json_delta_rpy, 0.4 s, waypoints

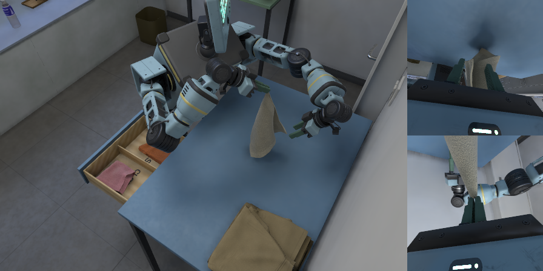R 488 16 1178, 35 77 -54, -91 42 0, 3. L 587 119 963, -51 -31 -80, 45 -89 5, 45. Base. Camera 1080 -635 1962, -53 34 -77, 56 83 -3

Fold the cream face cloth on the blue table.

{"right": {"position": {"x": 0.1, "y": -0.2, "z": 0.0}, "grip": 0.01}, "left": {"position": {"x": -21.1, "y": -14.6, "z": -19.5}, "rotation": {"roll": 0.5, "pitch": -0.7, "yaw": -1.3}}, "base": {"forward": -0.1, "left": 0.0, "turn_left": 0.0}}
